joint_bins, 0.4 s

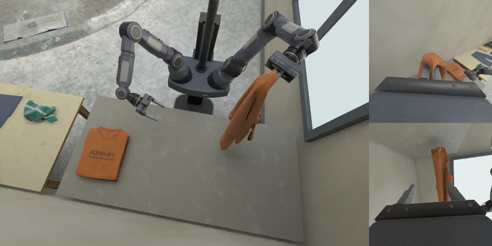R joints 40 25 21 98 47 72 -121, 477 -200 1154, 23 93 -31, -97 24 0, 80. L joints -10 -5 -4 67 26 58 -44, 484 220 1547, 78 -57 -24, -59 -81 0, 4. Torso joints 590. Base. Camera 893 -28 2069, -38 -2 -92, -16 99 4

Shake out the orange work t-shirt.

128 128 128 128 128 128 128 186 99 163 160 54 61 153 194 0 128 128 128 128
